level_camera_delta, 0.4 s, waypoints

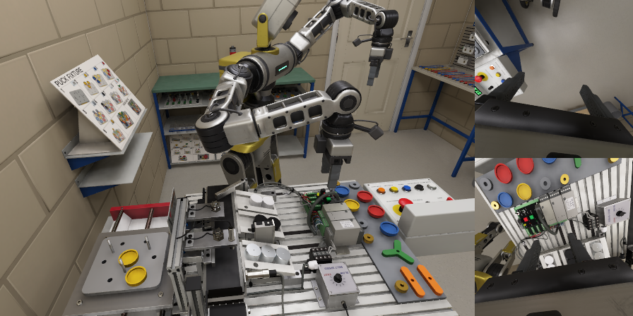R 219 417 568, 0 100 0, -2 0 -100, 54. L 526 323 1083, 0 100 0, 53 0 85, 110. Base. Camera 1485, -2 53 85, 100 4 0

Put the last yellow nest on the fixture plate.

R582527549499491500500 L500500500 B500500500
